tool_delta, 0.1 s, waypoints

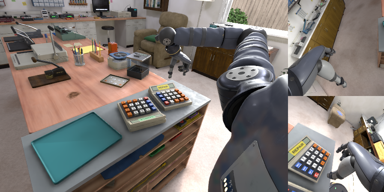R 193 330 723, 0 100 0, 90 0 44, 51, tips 15 2 124, 15 92 125, 7 44 74, -10 40 66, -22 39 59. L -258 241 -26, 0 100 0, 98 0 -19, 96, tips 15 12 123, 21 -106 124, 4 -106 125, -13 -107 122, -28 -104 102. Base. Camera 534, 3 55 84, 100 -6 0

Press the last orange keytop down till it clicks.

R498498500500500500499t500500500i500500500m500500500r500500500l500500500 L500500500 B500500500
